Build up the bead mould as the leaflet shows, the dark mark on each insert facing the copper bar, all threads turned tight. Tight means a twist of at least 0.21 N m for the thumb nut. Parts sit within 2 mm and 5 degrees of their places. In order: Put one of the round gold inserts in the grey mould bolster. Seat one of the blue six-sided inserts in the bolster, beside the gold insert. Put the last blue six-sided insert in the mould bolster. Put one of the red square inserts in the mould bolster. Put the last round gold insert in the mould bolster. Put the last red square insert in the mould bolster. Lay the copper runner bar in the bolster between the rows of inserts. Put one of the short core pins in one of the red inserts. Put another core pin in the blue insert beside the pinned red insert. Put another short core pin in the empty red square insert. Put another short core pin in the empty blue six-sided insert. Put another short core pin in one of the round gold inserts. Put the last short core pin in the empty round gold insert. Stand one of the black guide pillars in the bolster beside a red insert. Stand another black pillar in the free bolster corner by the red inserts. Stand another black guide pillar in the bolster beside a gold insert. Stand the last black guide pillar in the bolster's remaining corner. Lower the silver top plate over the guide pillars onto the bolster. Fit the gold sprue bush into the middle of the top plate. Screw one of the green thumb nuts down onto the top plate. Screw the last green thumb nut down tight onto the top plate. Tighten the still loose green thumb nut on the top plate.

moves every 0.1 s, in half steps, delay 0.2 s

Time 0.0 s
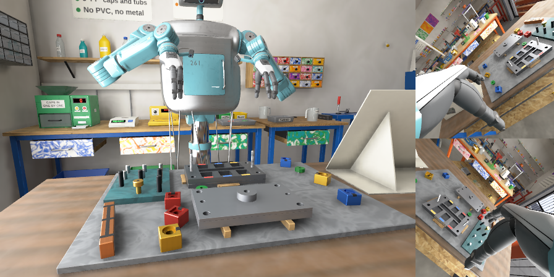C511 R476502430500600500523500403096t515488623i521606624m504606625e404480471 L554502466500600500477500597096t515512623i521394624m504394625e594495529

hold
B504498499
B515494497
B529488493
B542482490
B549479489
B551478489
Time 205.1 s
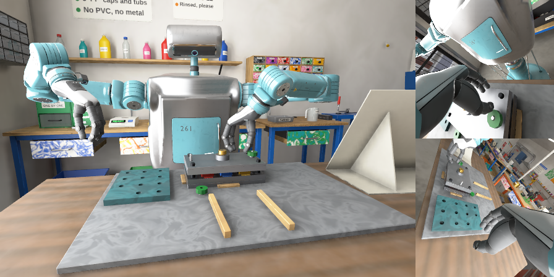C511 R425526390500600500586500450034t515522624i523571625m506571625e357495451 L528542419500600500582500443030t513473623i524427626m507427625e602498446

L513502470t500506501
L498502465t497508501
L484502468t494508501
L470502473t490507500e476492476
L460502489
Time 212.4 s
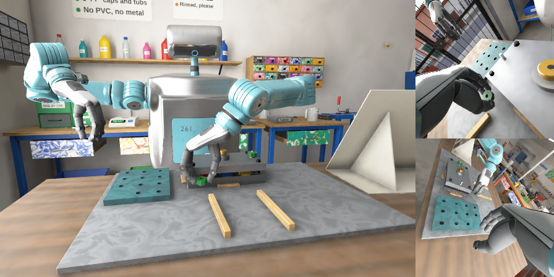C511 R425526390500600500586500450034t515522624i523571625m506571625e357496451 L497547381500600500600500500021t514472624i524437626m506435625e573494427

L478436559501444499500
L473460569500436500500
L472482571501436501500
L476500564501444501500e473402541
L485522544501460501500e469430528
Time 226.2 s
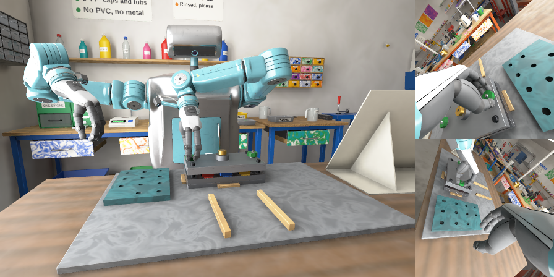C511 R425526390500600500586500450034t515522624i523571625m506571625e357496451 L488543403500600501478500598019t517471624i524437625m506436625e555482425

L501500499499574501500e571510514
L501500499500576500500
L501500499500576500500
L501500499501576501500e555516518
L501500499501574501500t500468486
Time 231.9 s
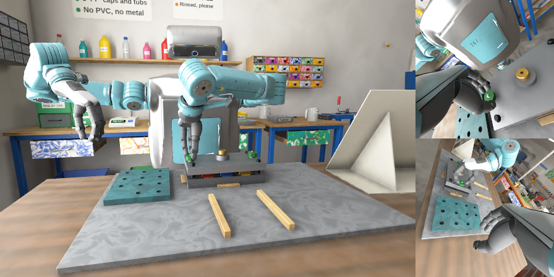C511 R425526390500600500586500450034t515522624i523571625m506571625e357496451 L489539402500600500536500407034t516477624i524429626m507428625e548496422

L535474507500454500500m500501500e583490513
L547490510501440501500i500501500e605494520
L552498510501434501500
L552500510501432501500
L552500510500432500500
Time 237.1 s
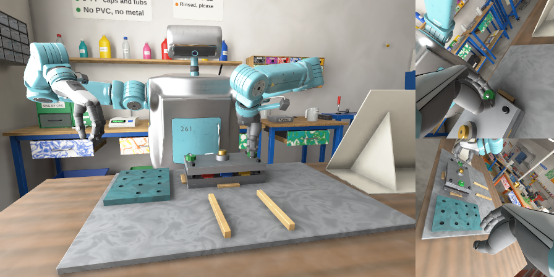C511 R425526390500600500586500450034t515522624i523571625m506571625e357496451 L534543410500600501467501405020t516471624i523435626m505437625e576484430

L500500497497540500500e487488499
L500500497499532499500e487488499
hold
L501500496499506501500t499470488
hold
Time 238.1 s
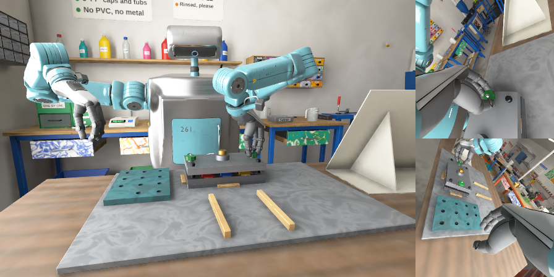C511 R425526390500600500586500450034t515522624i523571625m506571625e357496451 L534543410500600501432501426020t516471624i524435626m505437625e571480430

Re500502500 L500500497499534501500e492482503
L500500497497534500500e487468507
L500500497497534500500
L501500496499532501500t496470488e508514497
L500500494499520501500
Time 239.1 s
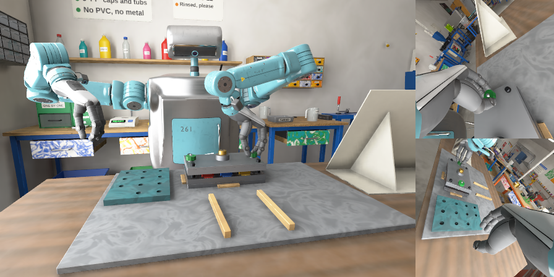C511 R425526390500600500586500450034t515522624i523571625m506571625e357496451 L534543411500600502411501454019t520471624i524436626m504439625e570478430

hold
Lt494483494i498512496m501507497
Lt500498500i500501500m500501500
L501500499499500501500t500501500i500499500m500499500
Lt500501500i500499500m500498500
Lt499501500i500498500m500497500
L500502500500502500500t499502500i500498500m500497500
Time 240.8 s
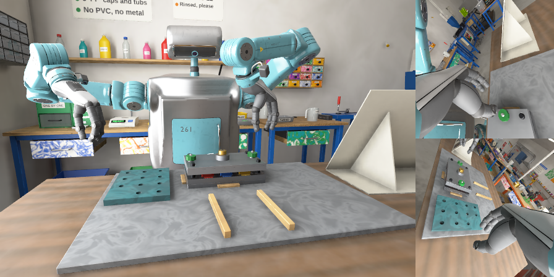C511 R425526390500600500586500450034t515522624i523571625m506571625e357496451 L545523412500600500432500427046t515484624i524423626m506423625e578464440

L571500508500436500500e555510532
L566502510500440500500e551510534
L557502508500450500500
L541504507501464499500
L525506503501478499500
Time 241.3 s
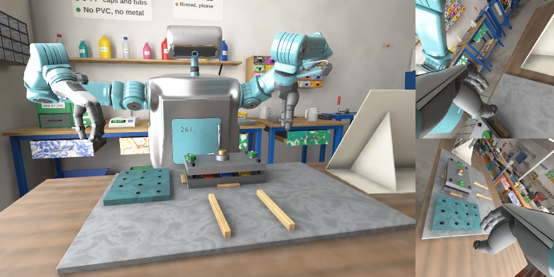C511 R425527390500600500586500450034t515522624i523571625m506571625e357496451 L563523414499600500480500402046t515484624i524423626m506423625e591467448

hold
L503502500499498499500
hold
hold
hold
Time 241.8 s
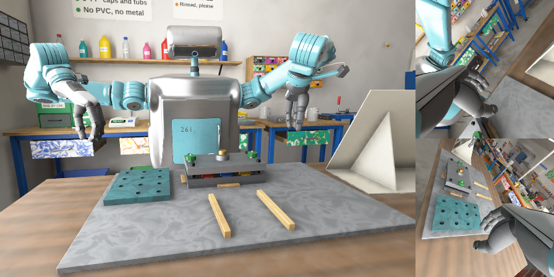C511 R425526390500600500586500450034t515522624i523571625m506571625e357496451 L566524415500600500490500401046t515484624i524423626m506423625e594468449

hold
hold
hold
hold
hold
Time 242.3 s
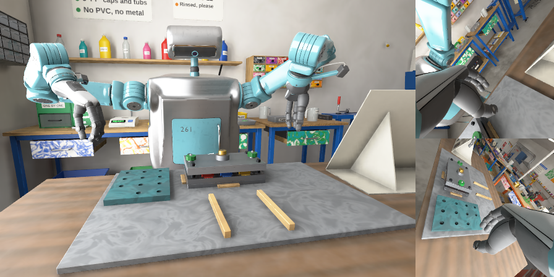C511 R425526390500600500586500450034t515522624i523571625m506571625e357496451 L566524415500600500490500401046t515484624i524423626m506423625e594468449

hold
hold
hold
hold
hold
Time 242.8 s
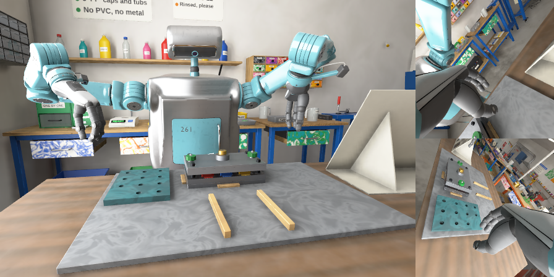C511 R425526390500600500586500450034t515522624i523571625m506571625e357496451 L566524415500600500489500401046t515484624i524423626m506423625e594468449

done
